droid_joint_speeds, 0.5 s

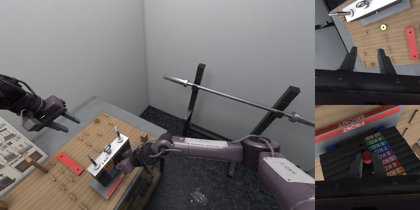R joints 53 22 -90 94 -32 -19 88, 410 147 115, 14 67 -73, -78 53 34, 20. L joints 127 76 -118 113 -72 18 -21, 470 293 355, 21 -32 -92, -43 82 -39, 42. Torso joints 836. Base. Camera 137 -4 761, 71 -5 -70, -7 -100 0

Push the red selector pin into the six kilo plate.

[0.00, 0.00, 0.00, 0.00, -0.01, 0.00, 0.01, 0.69, 0.00, 0.00, 0.00, 0.00, 0.00, 0.00, 0.00, 0.62, 0.000, 0.000, 0.000, 0.000]
